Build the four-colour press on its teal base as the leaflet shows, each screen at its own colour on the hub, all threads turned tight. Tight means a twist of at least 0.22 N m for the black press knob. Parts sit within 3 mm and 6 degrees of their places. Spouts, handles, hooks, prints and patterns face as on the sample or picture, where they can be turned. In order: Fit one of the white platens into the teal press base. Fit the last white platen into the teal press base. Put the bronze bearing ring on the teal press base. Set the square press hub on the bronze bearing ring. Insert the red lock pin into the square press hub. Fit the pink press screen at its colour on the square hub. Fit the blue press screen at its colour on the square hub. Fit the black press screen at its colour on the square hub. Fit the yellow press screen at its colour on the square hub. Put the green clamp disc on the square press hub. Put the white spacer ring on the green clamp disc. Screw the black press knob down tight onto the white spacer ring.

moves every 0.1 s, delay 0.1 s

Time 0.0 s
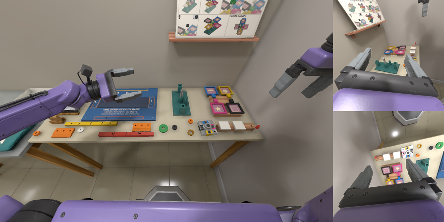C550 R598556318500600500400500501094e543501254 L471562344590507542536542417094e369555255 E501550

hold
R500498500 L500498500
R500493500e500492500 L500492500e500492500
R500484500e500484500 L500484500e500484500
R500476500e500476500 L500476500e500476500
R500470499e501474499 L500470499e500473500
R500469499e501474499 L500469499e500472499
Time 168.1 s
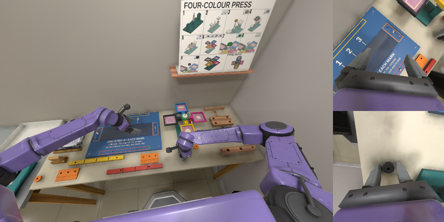C549 R524674313500600500458500591044e601589302 L452642347542585532559500420094e377580265 E492549

R500500500500500500460
R500500500500500500460
R500500500500500500467
hold
R500499500
R500497500
R500494500
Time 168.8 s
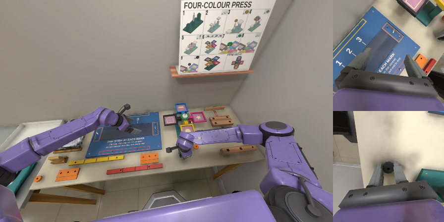C549 R524674313500600500458500591031e601589302 L452642347542585532559500420094e377580265 E492549

R500490500
R500485501
R501479503
R501469509
R502459516
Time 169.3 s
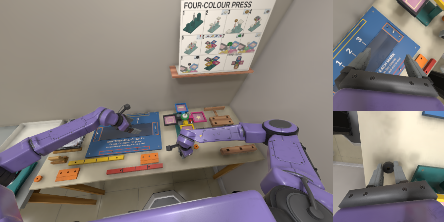C549 R524669313500600500458500591031e602586302 L452642347542585532559500420094e377580265 E492549

R503451524501500500500e506478500
R504450531e505479500
R505455539501500500500
R506464548501500500500
R507473555
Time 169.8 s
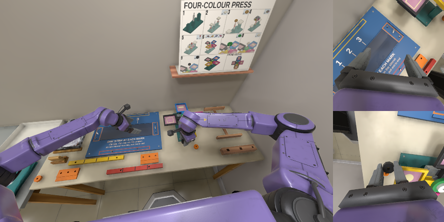C549 R526647326500600501458499591031e605577302 L452642347542585532559500420094e377580265 E492549

R507479561502500500500
R508482563
R508483563503500500500
R508485559
R507488552e483497511
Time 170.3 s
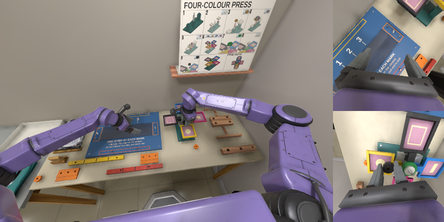C549 R529638353500600503458497591031e600571306 L452642347542585532560500420094e377580265 E492549

R505493541502500500500
R504497530
R502499520 L500499500
R502500511
R501501505
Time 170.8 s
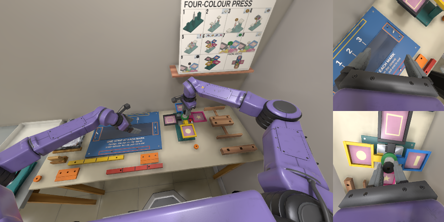C549 R531635369500600505458496591031e593569310 L452641347542585531559500420094e377580265 E492549

hold
hold
hold
R500501500500499500500
R500503500499497500500
R500505500499492500500
